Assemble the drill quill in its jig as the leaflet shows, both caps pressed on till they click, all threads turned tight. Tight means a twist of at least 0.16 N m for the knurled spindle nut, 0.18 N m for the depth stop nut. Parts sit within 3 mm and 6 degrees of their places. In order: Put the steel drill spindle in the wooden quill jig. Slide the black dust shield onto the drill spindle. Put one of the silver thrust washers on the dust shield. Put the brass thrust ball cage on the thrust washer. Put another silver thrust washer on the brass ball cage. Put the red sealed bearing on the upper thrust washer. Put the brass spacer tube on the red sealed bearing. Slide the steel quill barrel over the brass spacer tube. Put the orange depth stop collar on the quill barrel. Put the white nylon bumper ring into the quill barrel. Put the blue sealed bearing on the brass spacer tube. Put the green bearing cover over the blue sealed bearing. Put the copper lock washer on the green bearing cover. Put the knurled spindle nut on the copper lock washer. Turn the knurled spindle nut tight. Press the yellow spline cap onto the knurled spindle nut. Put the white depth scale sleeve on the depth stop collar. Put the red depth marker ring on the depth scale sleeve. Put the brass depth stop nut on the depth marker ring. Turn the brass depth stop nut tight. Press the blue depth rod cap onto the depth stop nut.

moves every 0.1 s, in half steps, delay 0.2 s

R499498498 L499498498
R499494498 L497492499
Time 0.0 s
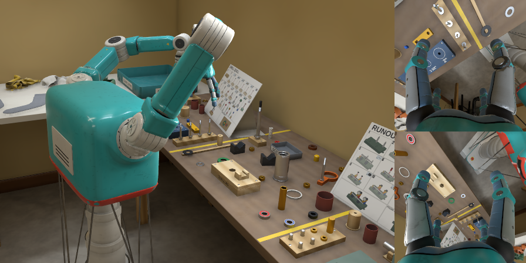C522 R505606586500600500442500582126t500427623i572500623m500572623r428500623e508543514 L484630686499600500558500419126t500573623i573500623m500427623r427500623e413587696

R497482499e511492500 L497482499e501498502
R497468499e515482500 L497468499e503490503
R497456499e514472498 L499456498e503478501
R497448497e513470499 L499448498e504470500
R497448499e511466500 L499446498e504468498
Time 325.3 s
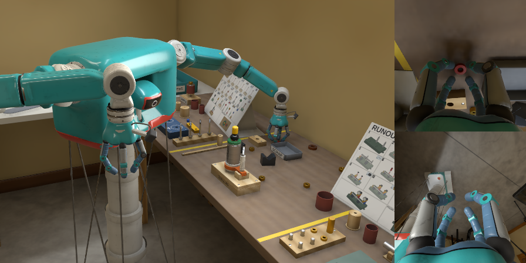C522 R458613463500600500402500480028t500479623i521500623m500521623r479500623e386565453 L596690691500600499591500459033t500523624i523500623m500477623r477500623e534599697

Lt500501500
hold
hold
Lt500496500i496500500m500503500r504500500
Lt500495500m500504500
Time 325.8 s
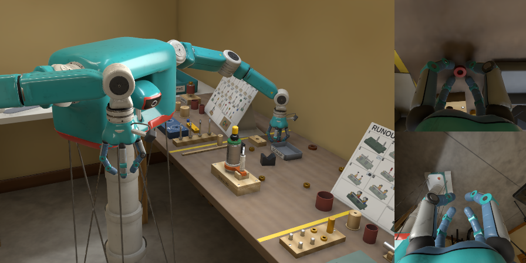C522 R457613463500600500402500480028t500479623i521500623m500521623r479500623e386565453 L597691691500600499591500459032t500523623i523500623m500477623r477500623e534600696

L498506501501500502500t500495500i495500500r505500500
Lt500495500i495500500m500504500r505500500
Lt500495500i495500500m500504500r505500500
Lt500495500i495500500m500504500r505500500
Lt500494500i499500500m500504500r500500501
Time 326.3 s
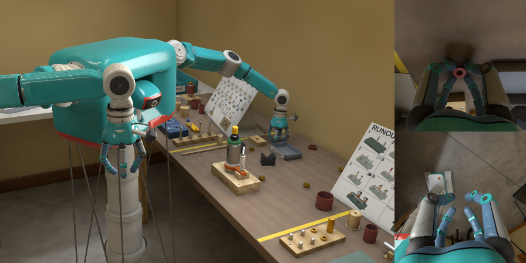C522 R457613463500600500402500480028t500479623i521500623m500521623r479500623e386565453 L597691691500600500591500459025t500519623i519500623m500480623r481500623e534600696

Lt500497498i495500498m500504498r505500498
Lt500493496i490500495m500509495r510500495
Lt500491494i487500493m500513493r513500493
hold
Lt500492496m500511495
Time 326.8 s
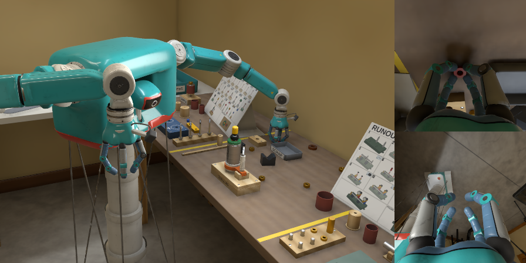C522 R457613463500600500402500480028t500479623i521500623m500521623r479500623e386565453 L597691691500600500591500459019t500516623i516500623m500483623r484500623e534600696

Li489500495
L496500502
L496496502
L496490502
L498484501
L498468501
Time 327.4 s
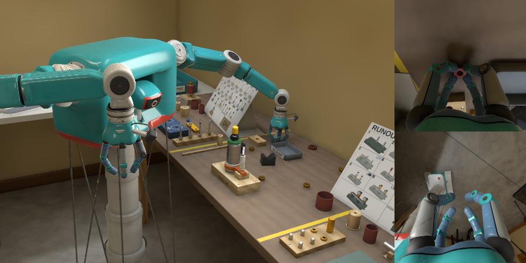C522 R458613463500600500402500480028t500479623i521500623m500521623r479500623e386565453 L597691691500600500591500459019t500515623i516500623m500483622r484500622e534600696

L500452500
L501426502
L498406501
L498394501
L497388499
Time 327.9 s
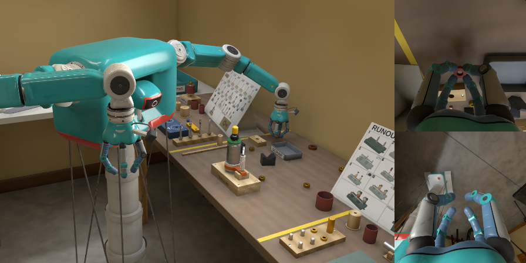C522 R458613463500600500402500480028t500479623i521500623m500521623r479500623e386565453 L597681691499600500591500459019t500515623i516500623m500483622r484500622e533593700

L498386501
L496386500
L492392486
L482402469
L468432442498498501500
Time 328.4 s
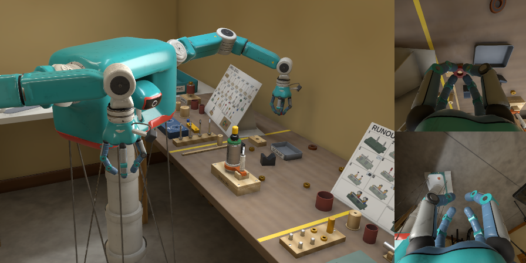C522 R458613463500600500402500480028t500479623i521500623m500521623r479500623e386565453 L596652691500600500591500459019t500515623i516500623m500483622r484500622e528576705

L455462417
L451480404500498500500
L450486402500498500500
L450490402500496500500
L448490401e514498487
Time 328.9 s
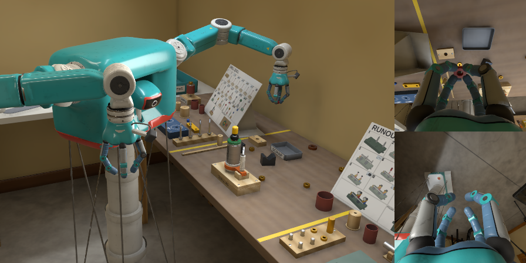C522 R458613463500600500402500480028t500479623i521500623m500521623r479500623e386565453 L587636674500600500592500460019t500515623i516500623m500483622r484500622e524567707

L448490403498498501500e521504482
L450488402498498501500
L448490403
L450488402498498501500
L449488400498496501500
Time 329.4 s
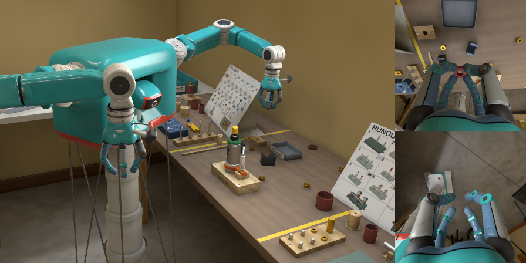C522 R457613463500600500402500480028t500479623i521500623m500521623r479500623e386565453 L574634647500600500593500462019t500515623i516500623m500483622r484500622e529568704

L448490403
L448490403500498500500
L450490402500498500500
L449490400498496501500
L448492401e543518413
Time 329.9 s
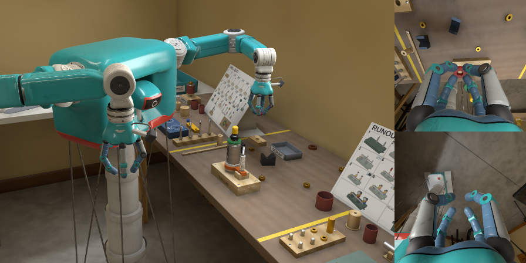C522 R458613463500600500402500480028t500479623i521500623m500521623r479500623e386565453 L560631621500600500593500464019t500515623i516500623m500483622r484500622e540575691

L448496401
L450502406500498500500i488500494r511500495
L459522422
L470542441498498501500
L482548469498498501500
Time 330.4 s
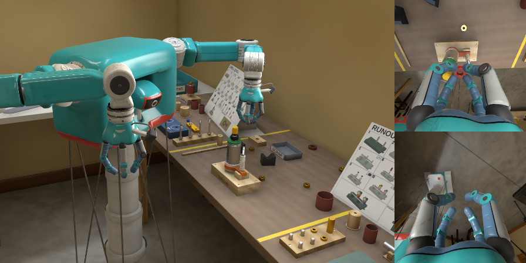C522 R458613463500600500402500480028t500479623i521500623m500521623r479500623e386565453 L547630594500600499594500466018t500515623i516500623m500483622r484500622e551581667

L492540491
L497526499
L500512500
L501504502
hold
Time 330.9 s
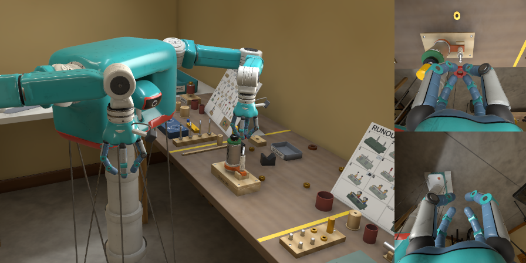C522 R458613463500600500402500480028t500479623i521500623m500521623r479500623e386565453 L543641586499600499594500467018t500515623i516500623m500483622r484500622e553588659

hold
L498498501
hold
hold
L500512500502500499500
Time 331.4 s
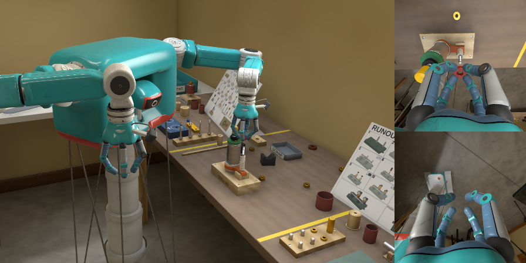C522 R458613463500600500402500480028t500479623i521500623m500521623r479500623e386565453 L543642586499600499594500467018t500515623i516500623m500483622r484500622e552589659

L500526500
L500530500
L500524500
L500520500
L498516501
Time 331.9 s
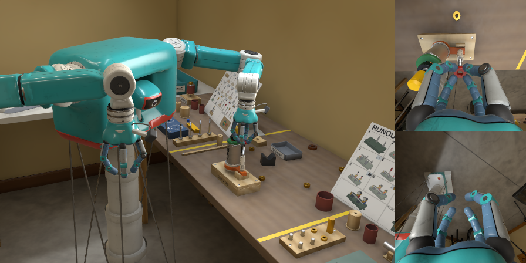C522 R458613463500600500402500480028t500479623i521500623m500521623r479500623e386565453 L543647586500600500594500467018t500515623i516500623m500483622r484500622e552591659

L498518501
L498522501
L500524500
L500522500
L498518501
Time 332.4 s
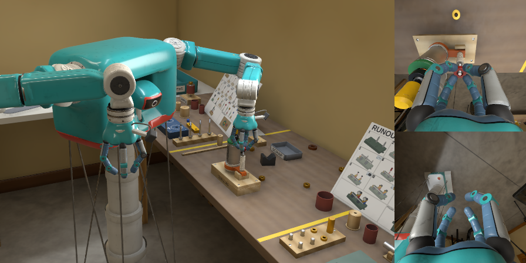C522 R458613463500600500402500480028t500479623i521500623m500521623r479500623e386565453 L543653586500600500594500467018t500515623i516500623m500483622r484500622e552594658

L498514501
L498510501
L499508503
L499506503
hold
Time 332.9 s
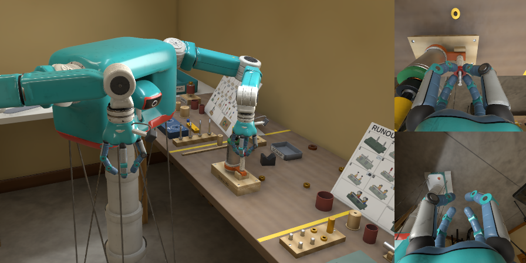C522 R458613463500600500402500480028t500479623i521500623m500521623r479500623e386565453 L543658586500600500594500467018t500515623i516500623m500483622r484500623e551597658

L498502501
hold
Lt500495498i491500496m500509496r509500496
Lt500498499i497500499m500503499r503500499
L498500501t500501500i501500500m500499500r499500500
